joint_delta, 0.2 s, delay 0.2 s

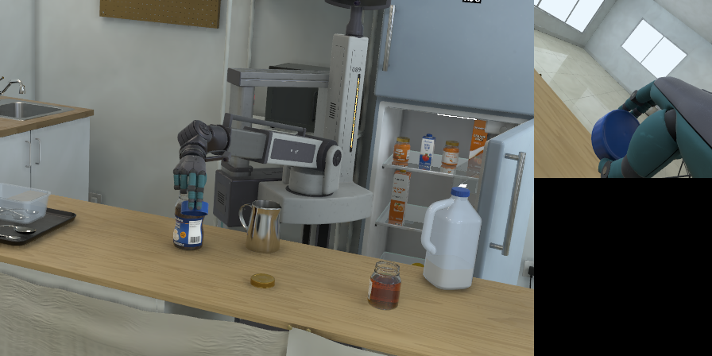R joints 60 102 157 43 -53 -48, 544 -594 159, 42 -15 -90, 83 -34 44, 58, tips 15 9 122, 24 83 123, 6 83 123, -8 28 66, -17 31 58. Torso joints 508. Camera 2077 -1175 670, -87 43 -25, 43 90 8

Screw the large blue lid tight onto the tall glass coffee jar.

R549580566455227464485t500515498i499491500m500490499r500500498l501500499
